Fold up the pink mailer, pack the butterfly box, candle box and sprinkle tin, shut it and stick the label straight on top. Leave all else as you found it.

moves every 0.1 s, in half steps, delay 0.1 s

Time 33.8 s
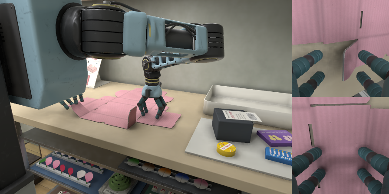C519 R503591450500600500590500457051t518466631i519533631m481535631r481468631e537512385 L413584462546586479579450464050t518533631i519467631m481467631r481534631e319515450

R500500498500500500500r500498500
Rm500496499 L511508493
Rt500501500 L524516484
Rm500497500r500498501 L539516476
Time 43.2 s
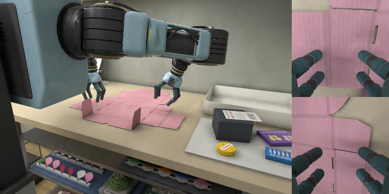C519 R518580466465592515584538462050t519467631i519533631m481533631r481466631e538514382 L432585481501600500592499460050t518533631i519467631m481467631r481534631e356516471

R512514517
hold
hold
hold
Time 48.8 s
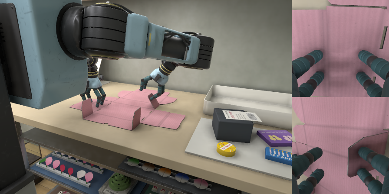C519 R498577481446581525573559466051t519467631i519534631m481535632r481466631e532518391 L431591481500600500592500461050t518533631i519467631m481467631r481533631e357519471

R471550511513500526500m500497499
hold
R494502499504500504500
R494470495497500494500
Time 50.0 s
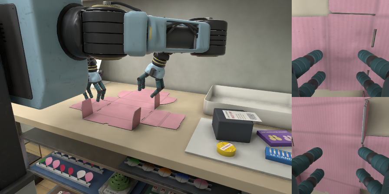C519 R500571463473595514586531460050t519467631i519533631m481533631r481466631e537508384 L432584484506600498591494460050t519533631i519467631m481469631r481533631e355517471

R541554400475500451500 L525482583480502458500
R527580435483500468500 L524484589481500454500
R512580465490498483500 L520488575484500460500
R504554484 L511492545
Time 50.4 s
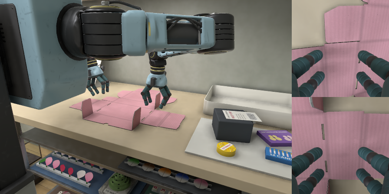C519 R508581448498600502591503458050t519467631i519533631m481533631r481466631e540506379 L437581497529595486587468462050t518533631i519467631m481467631r481533631e353518470

hold
L500498502
R498500496
hold
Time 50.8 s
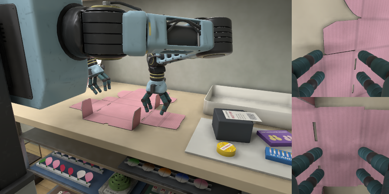C519 R508585446500600500591500459050t519467631i519533631m481533631r481466631e539508380 L438580501536592484584461463050t518533631i519467631m481467631r481533631e353520470

L500500498
hold
R500510498 L505506509497500494500
R500530498 L511520527492502483500
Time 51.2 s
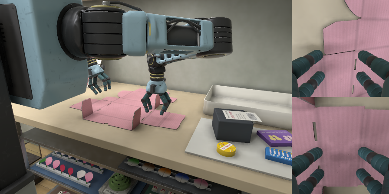C519 R508586447500600500591500459050t519467631i519533631m481533631r481466631e539508380 L438580502536592484584461463050t518533631i519467631m481467631r481533631e354520470

R500540498 L514526536490502479500
R500536500 L511524529494500483500
R498524498 L506514515497500490500
L502506504
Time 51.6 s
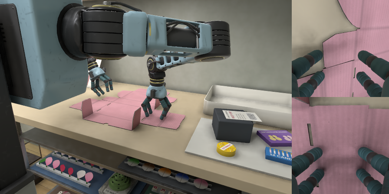C519 R508591447500600500591500459050t519467631i519533631m481533631r481466631e539511381 L441584507545587479579451464050t518533631i519467631m481467631r481533631e357523470

Rr500500501
Ri500500501r500500501
Rm500500501
hold
L500502498
Ri500499501 L504514496
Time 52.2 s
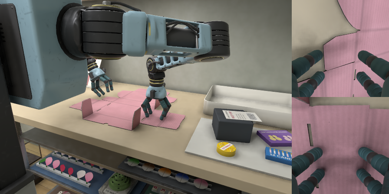C519 R508591447500600500591500459050t519467631i519533631m481533631r481467631e539511381 L441584507546586479579449464050t518533631i519467631m481467631r481533631e358524470

Rm500500501 L509526493
L511524491
L513514493
L513502493
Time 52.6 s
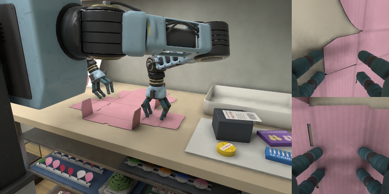C519 R508591447501600500591499459050t519467631i519533631m481533631r481467631e539511381 L442587507546586479579449464050t518533631i519467631m481467631r481533631e359526470

R500508498i500499500 L513496491
L513486491m500499500
L515472492
Rr500499500 L517454492
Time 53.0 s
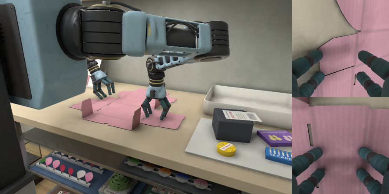C519 R508591447501600500591499459050t519467631i519533631m481533631r481467631e538511381 L444588505546586479579450464050t518533631i519467631m481467631r481533631e360526470

Rm500501500 L523440488i500501500
L536432482m500503500
L543436478i500503500
L517468490
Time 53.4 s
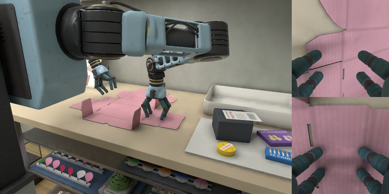C519 R508591447501600500591499459050t519467631i519534631m481533631r481467631e538511381 L447579504546586479579450464051t518533631i519466631m481466631r481533631e360522471

L483504506i500501500e490494499
Ri500499500 L453536521
L445554526
L458564518
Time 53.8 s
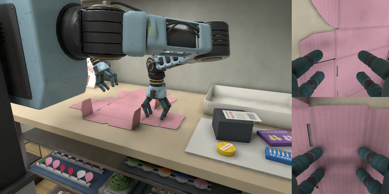C519 R508591447501600500591499459050t519467631i519533631m481533631r481467631e538511381 L447577504546586479579450464050t518533631i519467631m481467631r481533631e360521471

L481564506
L507546495
Ri500498500m500501501 L526524487
L534506484
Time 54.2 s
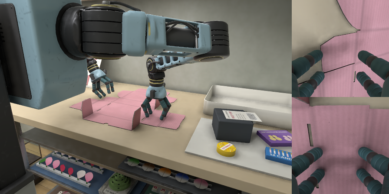C519 R508591447501600500591499459050t519467631i519533631m481533631r481467631e539511381 L443587506546586479578449464050t518533631i519467631m481467631r481533631e359525470

L536492482
Rr500498500 L538474480
R500508498502500502500 L541452478
Rt500496501m500498500 L555436472i500508500m500509500
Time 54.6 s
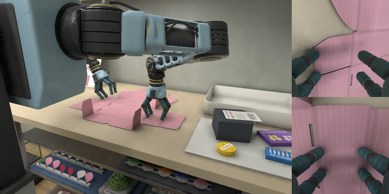C519 R508591446501600499591499458047t519469630i519533631m481535631r481469631e538511381 L446587505545587480579450464055t518533631i519462631m481462631r481533631e362524470

Rm500496500r500494501 L570436463i500513499m500513499
Rt500493501r500492501 L588454453495500491500i500517499m500517499
Rt500490501m500494500r500490501 L596478448492498485500i500520499m500521499
Rt500493501i500501500m500495500r500491501 L585504459488498477500i500505500m500506500
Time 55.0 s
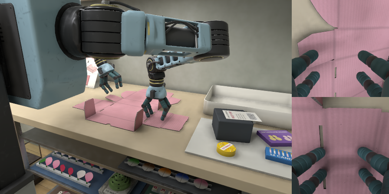C519 R508591446501600500591499458045t518471631i519532631m481537631r481471630e539511381 L454577501545587480579451464056t518533631i519460631m481460631r481533631e367521472

Rt500494501m500495500 L570526467485498470500i500498500m500498500
L551546475485500468500i500495501m500495501
Rr500496501 L536552484487500468500
Rt500497501 L519540490492500479500
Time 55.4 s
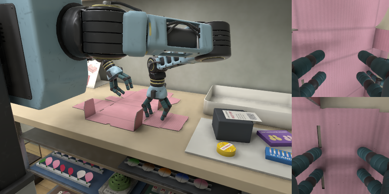C519 R509591446500600500591500458050t518466631i519532631m481534631r481464631e539511381 L470579493557578474571437469047t518533631i519469631m481469631r481533631e373527470

Rt500502500i500497500m500495500r500503500 L507518495i500499500
Rt500506499i500491499m500490499r500510499 L500480496502498502500
R496508500t500508498i500489498m500488498r500512498 L495446493505500511500
R498502500t500507499i500492499m500489499 L481414488510500521500
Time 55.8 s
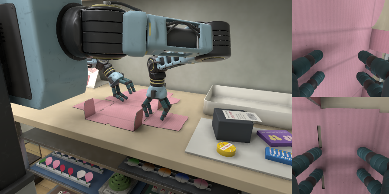C519 R508591446500600500591500458048t518467631i519531631m481533631r481465631e539511381 L473583492564572471565430471049t518533631i519467631m481467631r481533631e373531468

R500492498t500502500i500499500m500495499r500507499 L460402482513500530500
R502470496502500502500t500499500i500503500m500500501r500503500 L420426473514500534500
R507452493504500504500t500497501i500505501m500503501r500498501 L381462469514500534500
R526450485508500515500t500495501i500509501m500508501r500493501 L351494468515500532500
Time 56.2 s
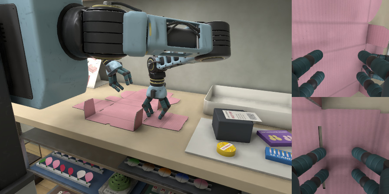C519 R508591447500600500591500458035t518472630i519524630m481525630r481474630e539510380 L469571490555580476573440467049t518533631i519467631m481467631r481533631e368521472

R547464475513500526500i500507501 L340508468513502530500
R570482465518500538500 L341522479510502523500e388474474
R585494459519500544500 L348536491
R589502459521500547500 L354554510498500504500
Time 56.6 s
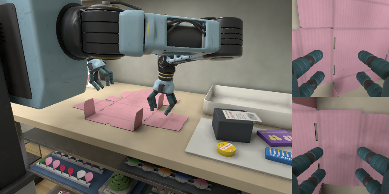C519 R514584443487599506590515459048t518468631i519532631m481532631r481468631e543509369 L442570485539591484583458463049t518533631i519467631m481467631r481533631e348516469

R583502463522500543500 L361568523493502493500
R564500471516500534500 L382566529491500489500
R543500478512500523500 L409554526493500487500
R523500488 L446532516
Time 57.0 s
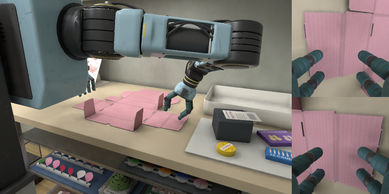C519 R527584438464592516584539462049t518467631i519533631m481533631r481467631e544511355 L421578487539590483582457463049t518533631i519467631m481467631r481533631e331516461

L473516507
L492504501
R500500498500500500500
hold
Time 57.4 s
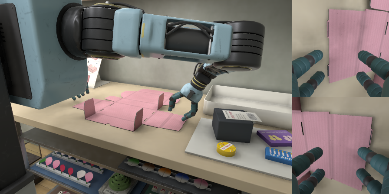C519 R531584436457588520580547463049t518467631i519533631m481533631r481467631e544511353 L412584490544588481580452464050t518533631i519467631m481467631r481533631e327516458

hold
R481498506495500489500 L511496505500502500500
R460496514490502479500 L527494515
R429494526480502460500e500480558 L553490534498504498500
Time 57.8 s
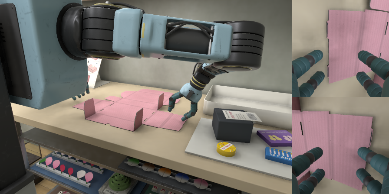C519 R530584436460590518581544463049t518467631i519533631m481533631r481467631e544511353 L413583491543588480580453464050t518533631i519467631m481467631r481533631e328516458

R408496536474504447500 L573486548498504496500
R401502540472504441500 L590484556498504496500
R410514536476504445500 L598486559500504496500
R439534524486502462500 L605494552
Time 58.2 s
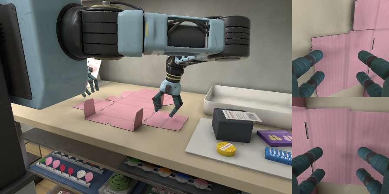C519 R518584441483598507589518458049t518467631i519533631m481533631r481467631e543508366 L423582497544587478579451463050t518533631i519467631m481467631r481533631e338519465

R469548509 L604504542
R490546499 L586508527
R498534496500500500500 L563508517502500500500
L533506508
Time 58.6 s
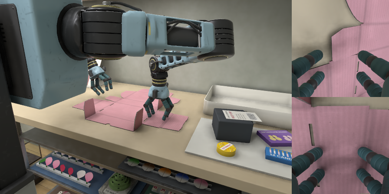C519 R511591444500600500590500456049t518467631i519533631m481533631r481467631e540510378 L442582506544587477578450462050t518533631i519467631m481467631r481533631e357521470

hold
hold
hold
Rt500499500r500499501
hold
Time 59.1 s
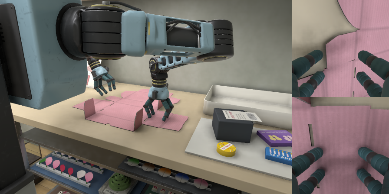C519 R510591444500600501590500456049t518468631i519533631m481533631r481468631e540510378 L444583507544587478578450461050t518533631i519467631m481467631r481533631e362522471

Rm500499501 L504506498
Rr500498501 L509516495
L513522493
Rt500498501 L513520491
L513512493
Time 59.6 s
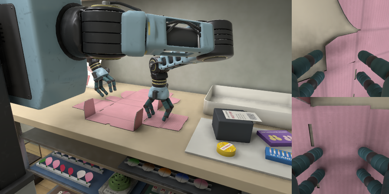C519 R510591444500600500590500456049t518467631i519533631m481533631r481468631e540510378 L445584507544587478578450461050t518533631i519467631m481467631r481533631e363523471

L513504493
L513496491
Rt501498500 L515486492
L515476492
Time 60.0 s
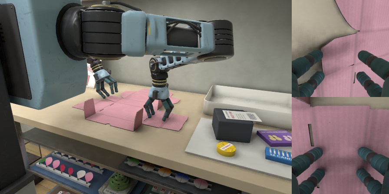C519 R511591444500600500590500456050t518467631i519533631m481533631r481467631e540510378 L448586505544587478578450461050t518533631i519467631m481467631r481533631e364524471

Rr500498501 L515466492
L513468493
Rt500499500 L507478495
Rr500497500
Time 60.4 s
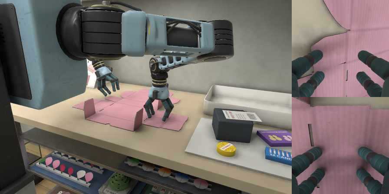C519 R511591444500600500590500456051t519466631i519533631m481533631r481467631e540510378 L450582504544587478578451461050t518533631i519467631m481467631r481533631e365522471

hold
hold
Rt499500500 L487506507
L475514511
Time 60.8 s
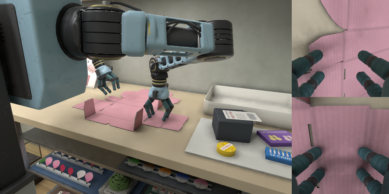C519 R511591444500600500590500456051t519466631i519533631m481533631r481467631e540510378 L450581504544587478578450461050t518533631i519467631m481467631r481533631e365522471

L470528513
L477538510
Rt500501500r500497501 L492536503
L502526498
